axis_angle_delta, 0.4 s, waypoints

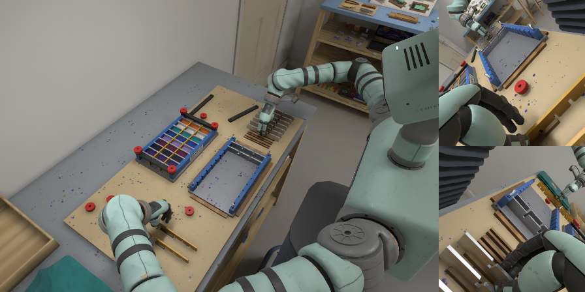R 438 -243 36, 0 0 -100, -1 100 0, 11, tips 13 28 105, 20 51 106, 5 51 105. L 501 288 57, 0 0 -100, 0 100 0, 11, tips 12 -27 105, 20 -51 105, 6 -51 105. Base. Camera 195 530 784, 34 -59 -73, -84 -54 5

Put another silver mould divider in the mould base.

right position: 0.1 -0.1 0.1; rotation: -0.61 -0.74 -0.27 0.1; gripper: 0.0; thumb: 0.0 0.6 -0.1; index: 0.0 -0.6 -0.1; middle: 0.0 -0.5 0.0
left position: 0.0 0.1 0.0; gripper: 1.1; thumb: 0.0 0.0 0.0; index: 0.0 0.0 0.0; middle: 0.0 0.0 0.0
base: 0.0 0.0 0.0
